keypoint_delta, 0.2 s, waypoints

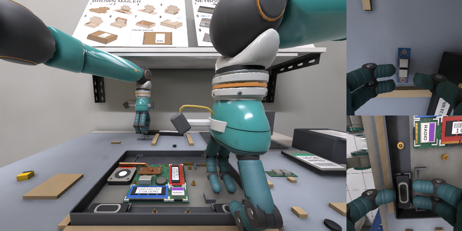R 80 147 148, 0 100 0, 1 0 100, 21, tips 0 -20 130, 12 19 131, -12 18 131. L -122 140 477, 0 100 0, 7 0 100, 22, tips 0 20 130, 12 -19 131, -12 -19 131. Base. Head 0 8. Camera 978, 0 14 99, 100 0 0

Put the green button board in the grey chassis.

R500493500500500496500500505t500499500i500500500m500501500 L500500500500500504500500496t500501500i500500500m500500500 B500500500
